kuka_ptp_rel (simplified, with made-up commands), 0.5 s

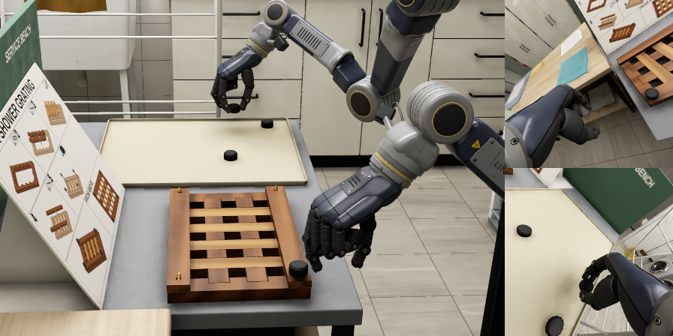R joints 74 32 -17 82 41 -90 -51, 383 -553 939, 0 0 -100, 100 4 0, 22, tips 15 28 124, 24 64 126, 6 66 125, -9 40 59, -21 39 54. L joints 79 34 -63 122 36 -94 6, 420 310 1023, 0 0 -100, -100 0 0, 25, tips 14 -19 125, 15 -75 126, 7 -44 74, -10 -40 66, -21 -39 60. Torso joints 657. Base. Camera 733 1140 1545, -21 -89 -41, -98 22 2

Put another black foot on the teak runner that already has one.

R: PTP_REL {A1 -0.15, A2 1.00, A3 0.29, A4 1.15, A5 0.23, A6 -1.73, A7 1.24}
R: GRIP(7.3)
R: SET_ring({ring_x -0.8, ring_y 1.6, ring_z -2.1})
R: SET_little({little_x -0.7, little_y 1.1, little_z -2.0})
L: GRIP(24.5)
